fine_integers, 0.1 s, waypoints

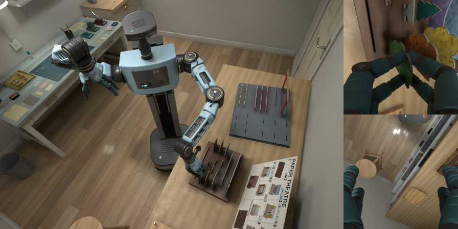R 367 -186 570, 0 0 -100, 0 100 0, 112, tips 19 -66 131, 19 66 131, -19 66 131, -19 -66 131. L 611 189 133, 20 28 -94, 54 77 34, 0, tips 19 14 131, 19 -1 127, -19 0 126, -19 15 131. Base. Camera 998 146 1162, -61 -5 -79, 8 99 -13
36715,-18599,56979,7,-31402,-35,11170,1858,-6586,13115,1857,6573,13120,-1857,6572,13120,-1857,-6570,13121,61079,18896,13321,9058,28495,5049,0,1856,1389,13069,1857,-55,12663,-1857,-1,12643,-1857,1457,13149,0,0,0

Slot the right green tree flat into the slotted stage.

36719,-18588,56977,6,-31412,-32,11170,1858,-6583,13117,1857,6567,13123,-1857,6567,13123,-1857,-6567,13123,61085,18915,13302,9056,28491,5054,222,1856,1989,13069,1857,-754,12962,-1857,-700,12943,-1857,1757,13149,-14,-2,-5
